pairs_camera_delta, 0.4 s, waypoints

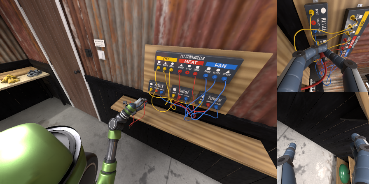R 379 579 531, 61 2 79, 67 -56 -49, 126, tips 0 -75 146, 12 74 147, -12 74 147. L 43 63 632, 78 -40 48, 7 -71 -70, 0, tips 0 9 145, 12 1 142, -12 -12 146. Base. Head 27 34. Camera 1515, 0 -83 -56

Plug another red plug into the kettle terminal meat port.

R: position x=+0 y=+0 z=+1 rotation rx=-0.1 ry=+0.0 rz=+0.0 thumb thumb_x=+0 thumb_y=+0 thumb_z=+0 index index_x=+0 index_y=+0 index_z=+0 middle middle_x=+0 middle_y=+0 middle_z=+0 | L: position x=+49 y=-48 z=+67 rotation rx=-2.0 ry=+7.0 rz=+1.0 thumb thumb_x=+0 thumb_y=-14 thumb_z=-6 index index_x=+0 index_y=+5 index_z=-2 middle middle_x=+0 middle_y=+22 middle_z=-11 | base forward=+0 left=+0 turn_left=+0.0
